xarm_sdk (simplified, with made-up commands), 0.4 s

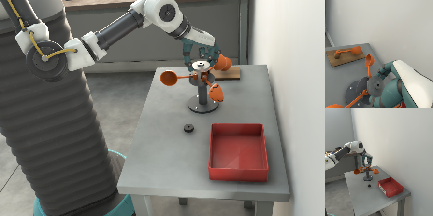R 471 -399 150, 0 0 -100, 100 -1 0, 47, tips 15 15 124, 24 77 125, 6 77 125, -10 41 57, -22 41 52. Base. Camera 112 -1187 635, 22 78 -59, 93 -35 -13
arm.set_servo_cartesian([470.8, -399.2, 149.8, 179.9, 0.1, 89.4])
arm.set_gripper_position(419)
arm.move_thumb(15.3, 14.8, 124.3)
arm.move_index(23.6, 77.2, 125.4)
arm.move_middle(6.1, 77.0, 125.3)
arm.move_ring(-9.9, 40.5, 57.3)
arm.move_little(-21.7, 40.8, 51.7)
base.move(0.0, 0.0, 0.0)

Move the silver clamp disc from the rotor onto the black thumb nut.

arm.set_servo_cartesian([441.8, -428.1, 166.0, 179.9, 0.1, 98.8])
arm.set_gripper_position(286)
arm.move_thumb(16.1, 26.9, 123.0)
arm.move_index(22.8, 70.7, 124.5)
arm.move_middle(6.1, 71.1, 123.5)
arm.move_ring(-9.9, 40.8, 57.0)
arm.move_little(-21.7, 41.8, 50.7)
base.move(0.0, -0.1, 0.0)
